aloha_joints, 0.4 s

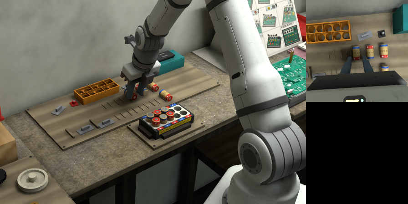R joints 29 37 108 7 20 -15, 563 -273 29, 25 -9 -96, -35 -94 0, 32. Torso joints 463. Camera -92 792 848, 40 -72 -56, -86 -51 5
[0.514, 0.639, 1.885, 0.120, 0.353, -0.259, 0.29, 0.463]

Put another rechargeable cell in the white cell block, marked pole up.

[0.513, 0.662, 1.887, 0.129, 0.326, -0.267, 0.29, 0.463]
